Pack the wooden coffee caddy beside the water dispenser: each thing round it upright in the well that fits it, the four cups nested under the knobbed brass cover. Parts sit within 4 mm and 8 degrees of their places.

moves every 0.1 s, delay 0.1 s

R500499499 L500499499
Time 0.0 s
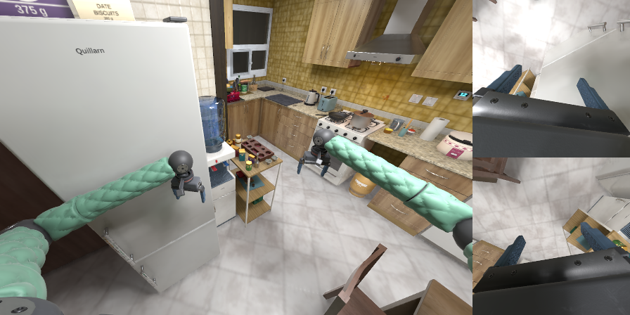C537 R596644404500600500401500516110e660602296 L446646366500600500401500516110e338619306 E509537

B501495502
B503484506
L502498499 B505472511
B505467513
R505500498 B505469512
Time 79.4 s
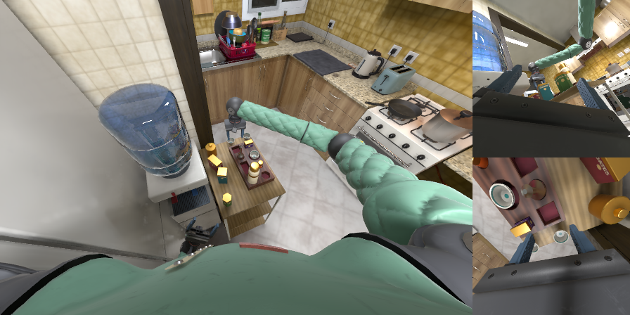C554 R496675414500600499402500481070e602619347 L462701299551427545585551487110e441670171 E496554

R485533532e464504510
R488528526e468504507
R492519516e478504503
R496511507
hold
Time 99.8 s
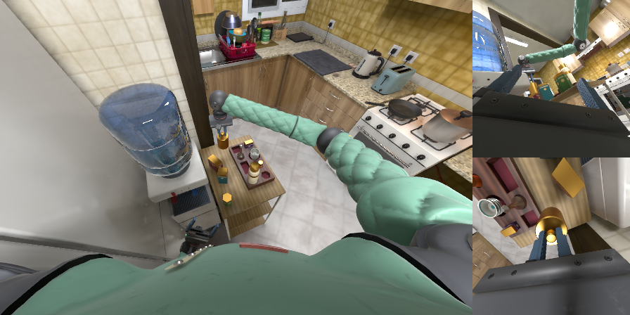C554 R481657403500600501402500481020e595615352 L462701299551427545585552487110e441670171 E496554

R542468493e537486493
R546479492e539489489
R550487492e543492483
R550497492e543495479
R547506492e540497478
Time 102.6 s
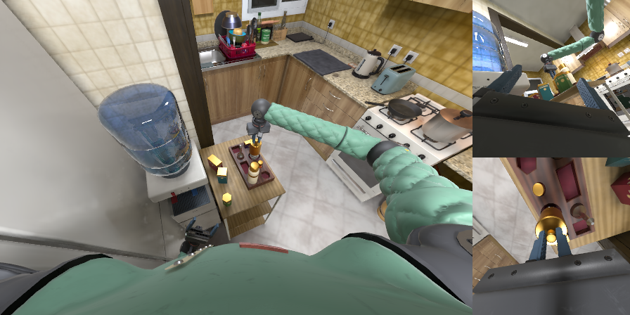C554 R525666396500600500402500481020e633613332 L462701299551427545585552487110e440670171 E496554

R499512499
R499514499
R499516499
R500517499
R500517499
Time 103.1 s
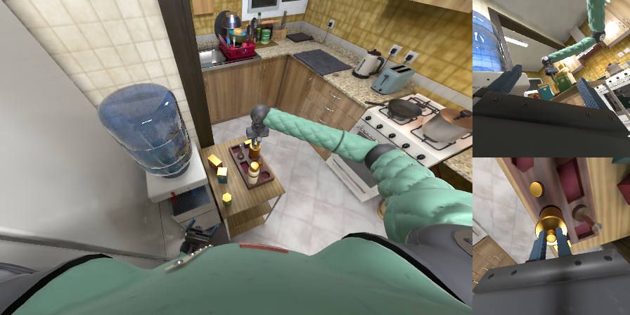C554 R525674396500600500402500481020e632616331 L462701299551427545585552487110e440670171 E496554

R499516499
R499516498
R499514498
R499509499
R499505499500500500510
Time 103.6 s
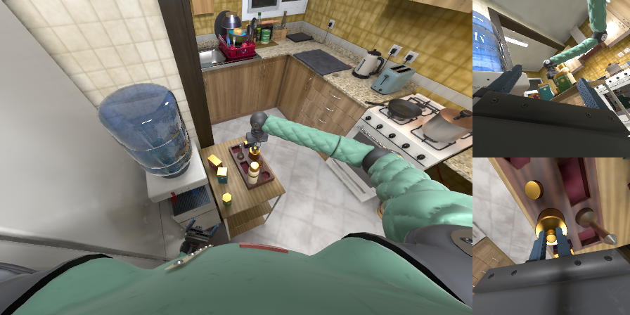C554 R525683396500600500402500482020e631620329 L462701299551427545585552487110e440670171 E496554

R499501499500500501508
hold
hold
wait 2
R499493499e499495504
R499485499
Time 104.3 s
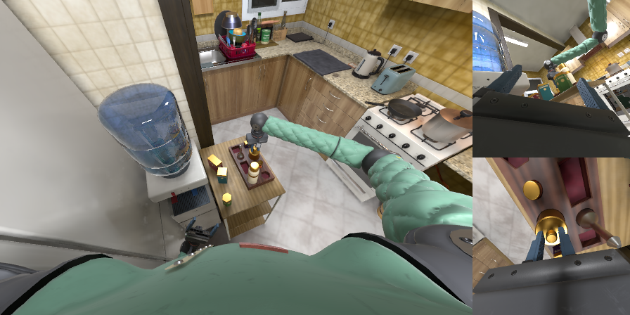C554 R525684396499600500402500482028e631621328 L462701300551427545585552487110e440670171 E496554

R497472497500501499500
R493463494500502499538
R484460487500502500500
R476465481500503500500
R467477475500505500500
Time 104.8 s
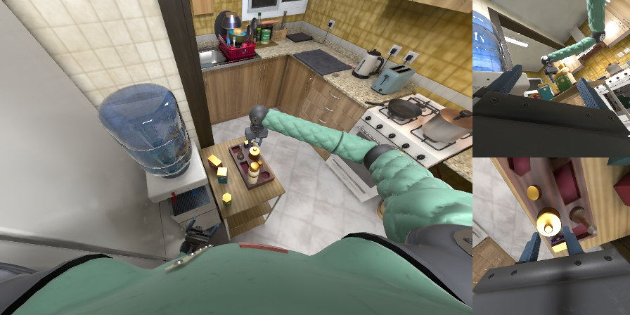C554 R522670394500600500401500484056e631617331 L462701300551427545585552487110e440670171 E496554

R462493471500506500500
R459505467500506500500e475517506
R459509467500506500500e473518505
R459511467500507500500e470521503
R458513467500507500500e468523502
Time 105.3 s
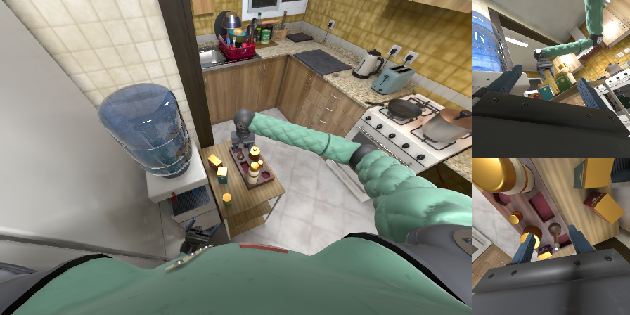C554 R504667379500600501400500493066e621623335 L462701300551427545585552487110e440670171 E496554

R459513467500506500500e467523501
R459512468500506500500e466522500
R464512471500505500500
R472512477500504500500
R484510486500503500500
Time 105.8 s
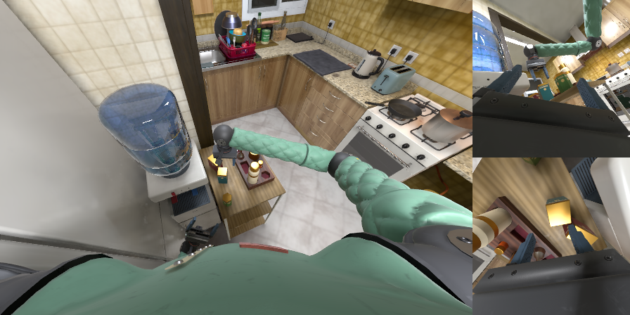C554 R483674364500600501400500505066e604634335 L462701300551427545585551487110e441670171 E496554

R493506493
R498502498
hold
hold
hold
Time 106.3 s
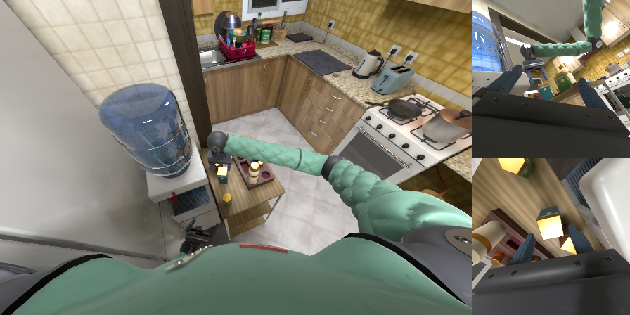C554 R479678360500600500400500507066e600637334 L462701300551427545585552487110e441670171 E496554

hold
hold
hold
R501499499
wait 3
R500504499
R500511499
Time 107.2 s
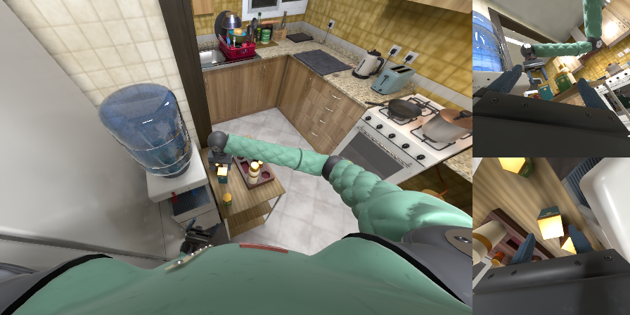C554 R479678360500600500400500507066e601637334 L462701300551427545585552487110e441670171 E496554

R500520499
R500525499
R500521498
R500513499
R500504500
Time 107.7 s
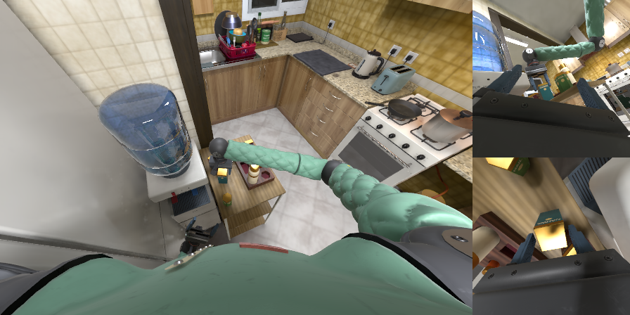C554 R479688360500600500400500507066e601640331 L462701300551427545585552487110e441670171 E496554

hold
hold
R500499499500500500460
R500499499500500500460
R500499499500500500460
R500498499500500500460
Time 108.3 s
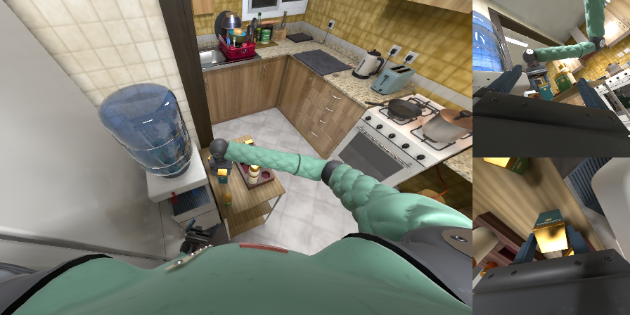C554 R479689360500600500400500507050e601641330 L462701300551427545585551487110e441670171 E496554

R500498499500500500490
R499498499500500500490
R499498499500500500490
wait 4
R500493499e501495504
R501485500
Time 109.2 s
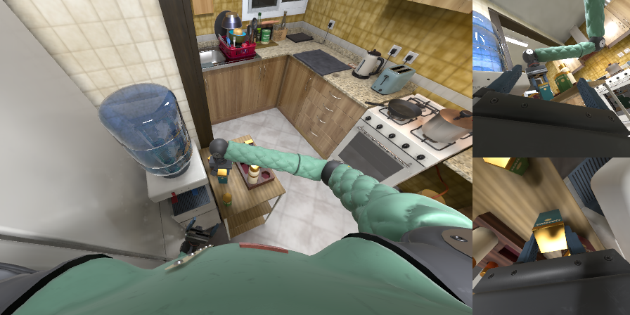C554 R479689360500600500400500507050e601641330 L462701300551427545585551487110e441670171 E496554

R501471503500499500500
R502460505500498500500
R504453510500497500500
R506450515500496500500
R509455523500494500500e505474520
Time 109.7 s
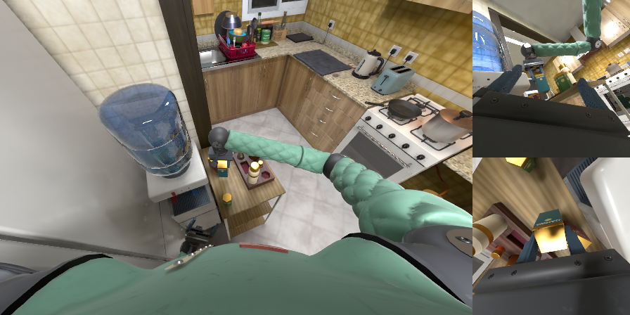C554 R481672364500600500400500504050e601635335 L462701300551427545585551487110e441670171 E496554

R512462531500492500500
R515468538500490500500
R517471542500488500500
R517473544501488500500
R517475543501488500500
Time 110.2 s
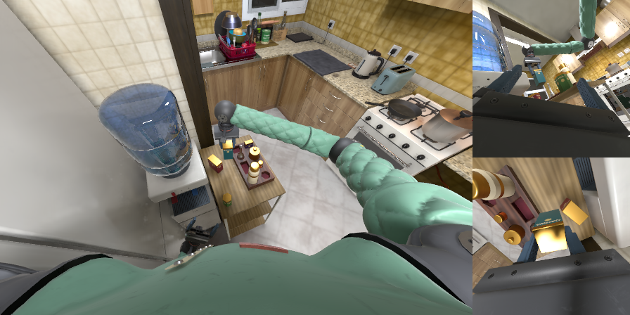C554 R487656379500600500401500489050e605622344 L462701300551427545585551487110e441670171 E496554

R517481544501488500500
R516490542500489500500
R513508534500491500500
R511524527501492500500
R507540518501494499500e499506497
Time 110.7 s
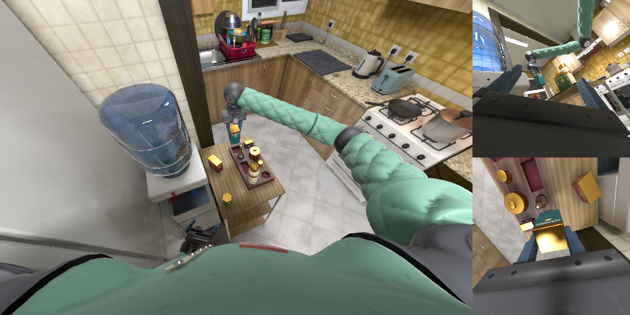C554 R496652402499600500405499468050e608612348 L462701299551427545585552487110e440670171 E496554

R505546513501496500500e496510496
R503545509500498500500
R503538506500498500500
R501524503
R500512501
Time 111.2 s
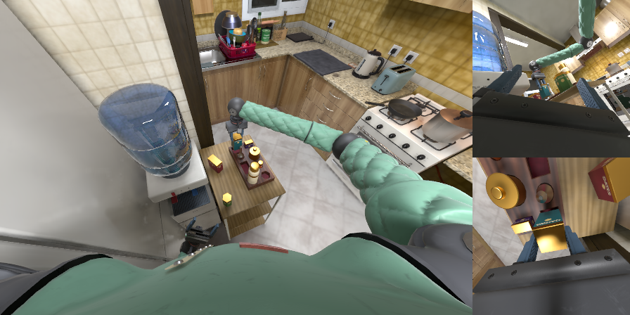C554 R499673409500600500407500462050e607617346 L462701299551427545585552487110e440670171 E496554

hold
hold
R499498498
hold
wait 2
R499500500
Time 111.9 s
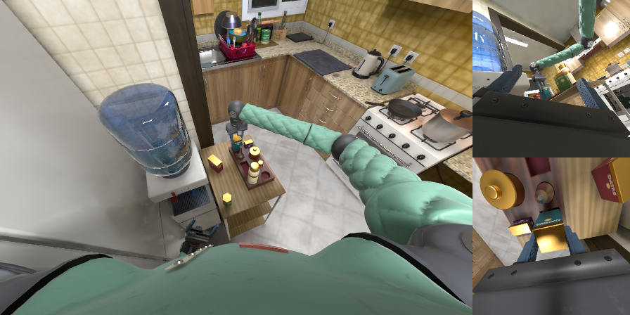C554 R499676409500600500407500462050e607619345 L462701299551427545585552487110e440670171 E496554

R499503500
R499506499
R500508499
R500509499
R500511499
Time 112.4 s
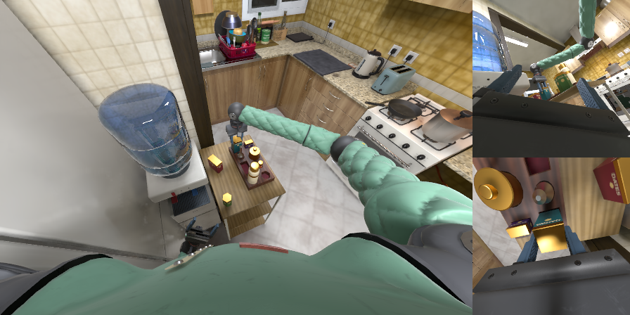C554 R498679409500600500407500462050e606620344 L462701299551427545585552487110e440670171 E496554

R499513499
R499514499
R500511499
R500507499500500500510
R500502499500500500508
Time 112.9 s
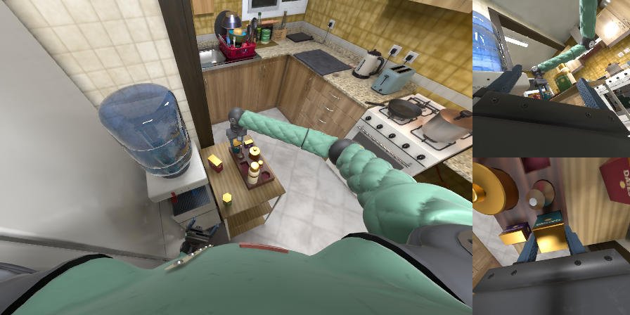C554 R499686409500600500407500462050e605623343 L462701299551427545585552487110e440670171 E496554

hold
hold
hold
hold
R499491499
R499483499e500493505
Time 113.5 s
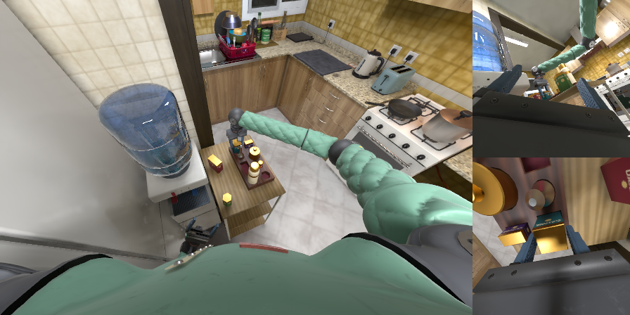C554 R499687409500600500407500462058e605623343 L462701299551427545585552487110e440670171 E496554

R497472497500499500500e501488508
R493465492500498500500
R482470483500494500500
R472481474500489500500
R463493466500486500500
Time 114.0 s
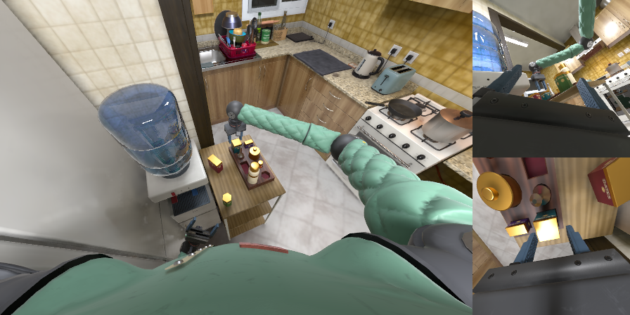C554 R495674406500600500409500459058e606619346 L462701299551427545585552487110e440670171 E496554

R460500464500485500500
R457506461500484500500
R459510462500484499500e472508505
R464514466500487500500e474507504
R471514474500489500500e478507502
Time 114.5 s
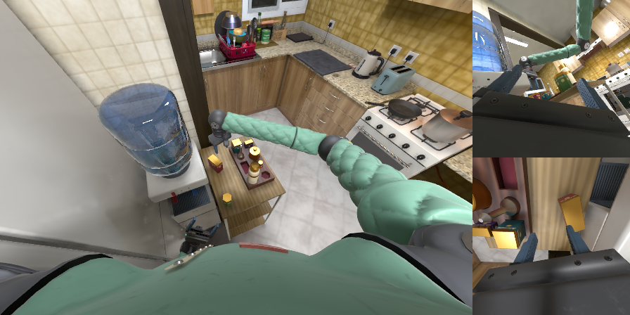C554 R475675388500600500423500436058e594622348 L462701299551427545585551487110e441670171 E496554

R483511484500493500500
R493506492
R499503497
hold
hold
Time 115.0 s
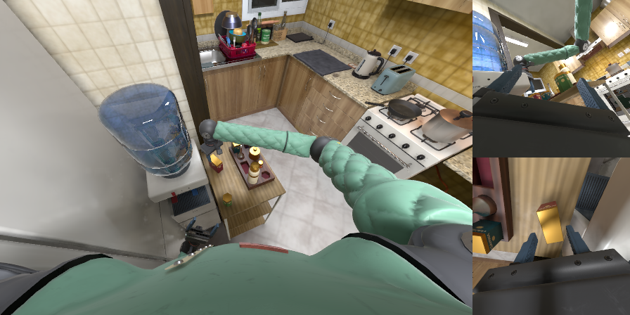C554 R467681381500600500431500428058e588625348 L462701299551427545585551487110e441670171 E496554

hold
R500503499
R500508499
R501515499
R501519499
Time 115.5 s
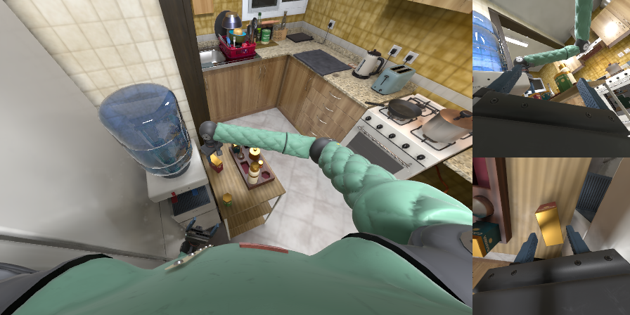C554 R467683381500600500430500428058e588625348 L462701299551427545585551487110e441670171 E496554

R501517499
R500510499
hold
hold
R500498499500500500460
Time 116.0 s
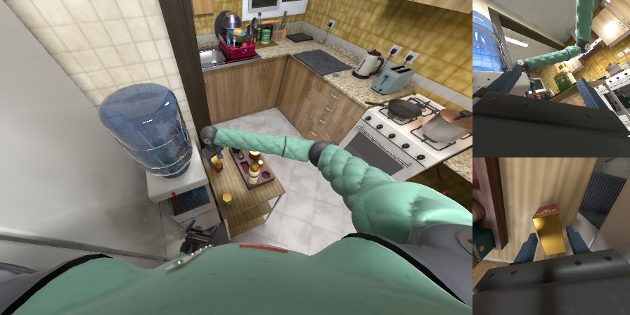C554 R467690381500600500431500428058e588628346 L462701299551427545585551487110e441670171 E496554

R500499499500500500460
R500499499500500500460
R500499499500500500490
R500499499500500500490
R500499499500500500490
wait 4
R500493499
R501487499
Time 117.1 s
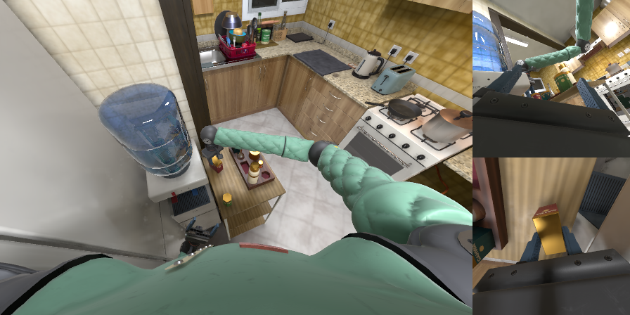C554 R467690381500600500431500428042e588628346 L462701299551427545585551487110e441670171 E496554

R507476499500502500500
R515469498500504500500
R528467496500507500500
R537472495500509500500e535490495
R545474494500511500500e542489491
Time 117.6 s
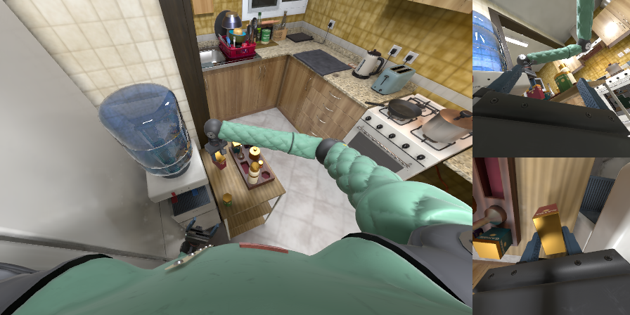C554 R475678380500600500425500433042e594625346 L462701299551427545585551487110e441670171 E496554

R548476494500512500500e543490488
R548479494500513500500e543492485
R549483494500513500500e543492482
R546492494500512500500e540494480
R543503494500511500500e536496479
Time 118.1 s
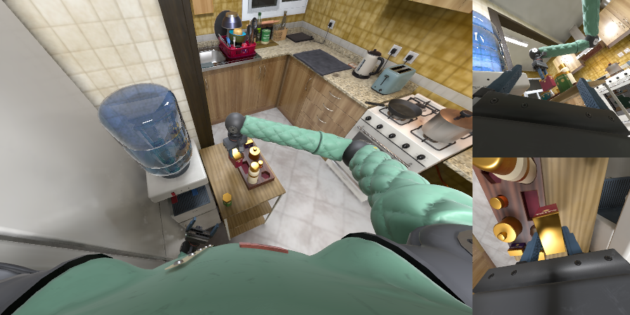C554 R499668377499600500413500451042e616620339 L462701299551427545585552487110e440670171 E496554

R533514495500509500500
R522519496500506499500
R511516498500503499500
R504510499
hold
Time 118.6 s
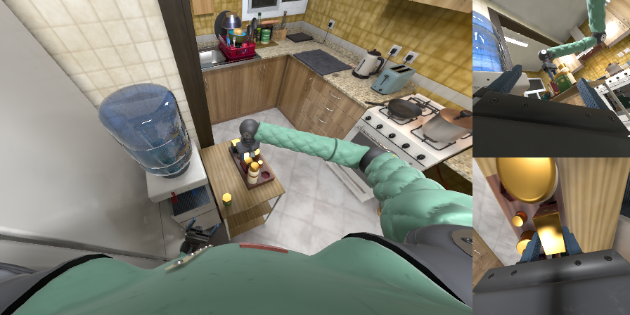C554 R512676376500600500408500462042e629621330 L461701300551427545585552487110e440670171 E496554

hold
hold
hold
R500500499500501500500
R499503499
R499506499
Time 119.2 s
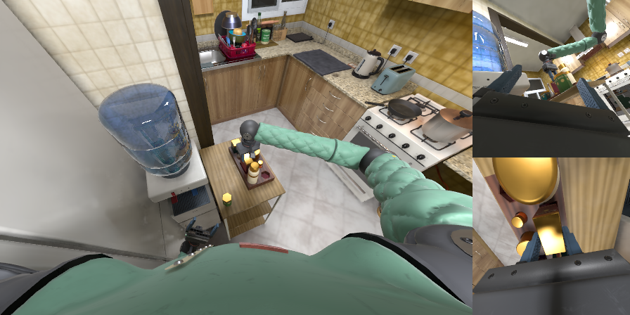C554 R512677376500600500407500462042e629621330 L462701300551427545585552487110e440670171 E496554

R499508499
R499510499
R499511499
R499513499
R500514499
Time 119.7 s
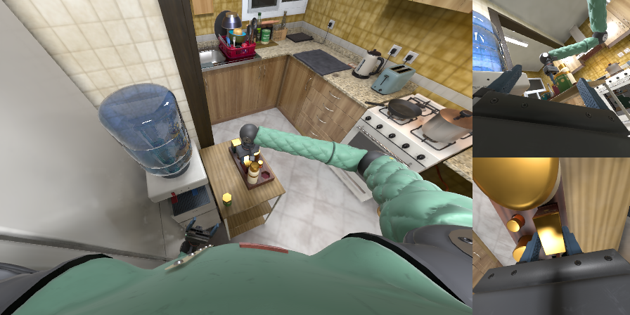C554 R512682376500600500407500462042e628623328 L462701300551427545585552487110e440670171 E496554

R499510499
R499506499500500500510
R499502499500500500508
hold
hold
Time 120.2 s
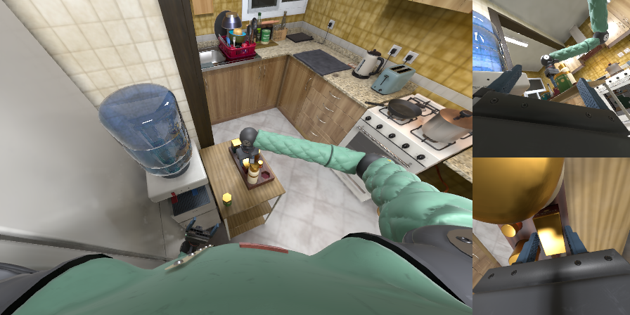C554 R512688376500600500407500462051e628625327 L462701300551427545585552487110e440670171 E496554

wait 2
R499493499
R499486498
R498476496500499500500
R495468491500497500510
R489466481500494500500e499489510
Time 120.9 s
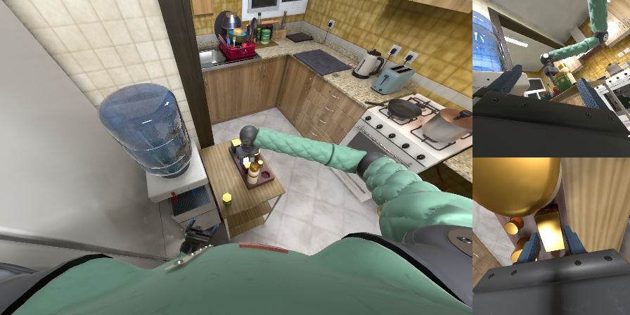C554 R512683375500600500408500462050e628624328 L462701300551427545585552487110e440670171 E496554

R484470470500490500500
R480477462500487500500
R478483458500485499500
R477494456500485499500
R476503456500485500500
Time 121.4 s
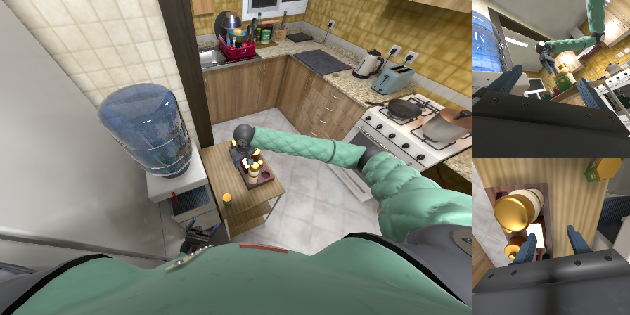C554 R504670360500600500416500445060e626621332 L462701300551427545585552487110e440670171 E496554

R477513455499485500500
R477517456499485500500
R477519458500485500500
R478519459500486500500e480513501
R481519464500488500500
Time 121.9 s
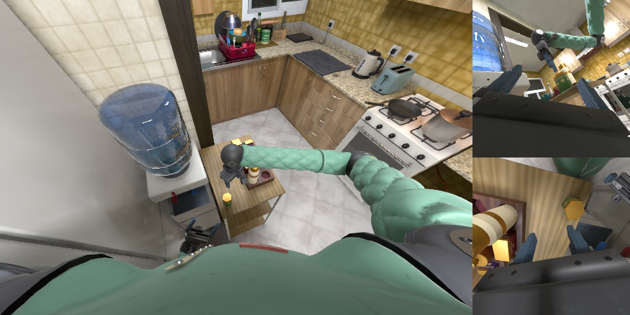C554 R492676338500600500434500425060e617629332 L462701300551427545585552487110e440670171 E496554

R486516473500491500500
R492512484500494500500
R496507493
hold
hold
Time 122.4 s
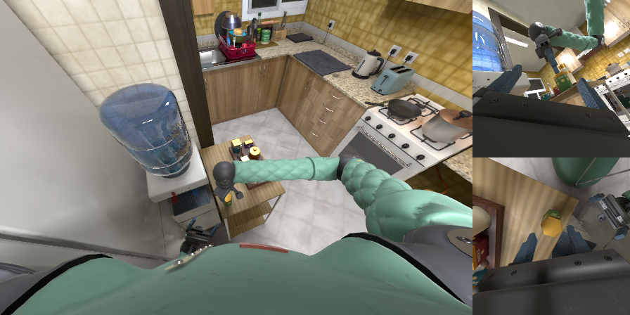C554 R486684326500600500446500416060e611634332 L462701300551427545585551487110e441670172 E496554

R500499499
hold
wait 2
R499505499
R499512499
R500520499
